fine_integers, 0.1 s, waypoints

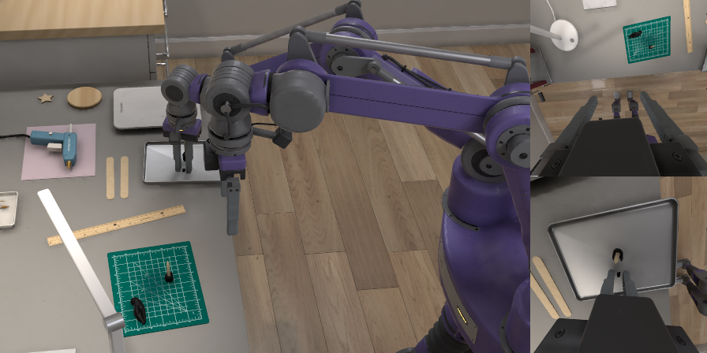R 572 -484 17, 0 0 -100, -94 34 0, 14. L 522 28 367, 0 0 -100, 0 -100 0, 80. Camera 638 1022 1330, -13 -74 -66, -99 14 4
57237,-48448,1689,18046,-25685,48,1417,52191,2819,36694,-31410,0,-4,8000

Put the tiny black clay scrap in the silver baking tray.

57162,-48456,1770,18123,-25597,43,1961,52144,2882,36698,-31416,0,0,8000
